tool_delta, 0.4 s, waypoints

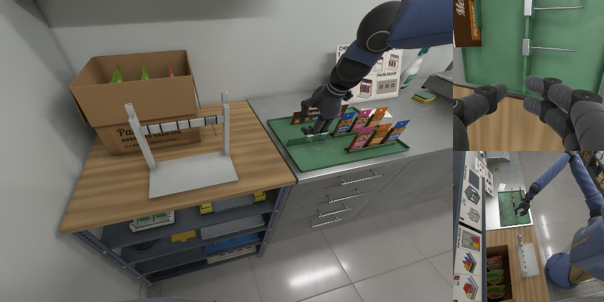R 301 428 566, -7 95 29, 22 30 -93, 21, tips 0 -40 177, 15 4 174, -15 4 174. Base. Camera 553, 0 70 72, 100 0 0

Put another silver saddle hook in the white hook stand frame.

R555509555501500500500t500500500i500500500m500500500 B500500500
